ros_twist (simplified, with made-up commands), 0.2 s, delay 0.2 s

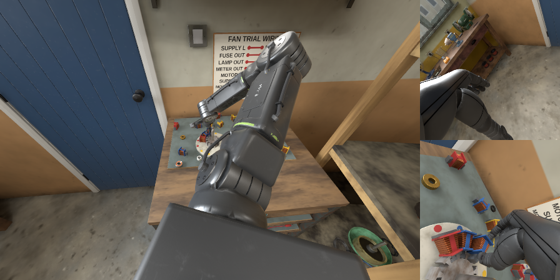R 228 -653 930, -23 -13 -96, 51 -86 0, 14, tips 12 22 104, 12 58 105, 5 37 53, -9 36 47, -18 35 43. L 504 262 1066, 0 0 -100, -100 0 0, 81, tips 13 10 103, 18 -89 104, 3 -90 105, -11 -90 102, -24 -88 86. Base. Head -75 43. Camera 73 -81 1406, 19 -71 -68, -97 -26 0

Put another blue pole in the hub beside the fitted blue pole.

right_twist: {linear: {x: -0.001, y: 0.000, z: -0.024}, angular: {x: 0.00, y: 0.00, z: 0.00}}
right_gripper: {position: 0.000}
right_thumb: {thumb_x: -0.005, thumb_y: -0.006, thumb_z: 0.002}
right_index: {index_x: 0.000, index_y: 0.000, index_z: 0.000}
right_middle: {middle_x: 0.000, middle_y: 0.000, middle_z: 0.000}
right_ring: {ring_x: 0.000, ring_y: 0.000, ring_z: 0.000}
right_little: {little_x: 0.000, little_y: 0.000, little_z: 0.000}
left_twist: {linear: {x: 0.000, y: 0.000, z: 0.000}, angular: {x: 0.00, y: 0.00, z: 0.00}}
left_gripper: {position: 0.081}
left_thumb: {thumb_x: 0.000, thumb_y: 0.000, thumb_z: 0.000}
left_index: {index_x: 0.000, index_y: 0.000, index_z: 0.000}
left_middle: {middle_x: 0.000, middle_y: 0.000, middle_z: 0.000}
left_ring: {ring_x: 0.000, ring_y: 0.000, ring_z: 0.000}
left_little: {little_x: 0.000, little_y: 0.000, little_z: 0.000}
cmd_vel: {linear: {x: 0.000, y: 0.000}, angular: {z: 0.00}}
head: {pan: 0.00, tilt: 0.00}
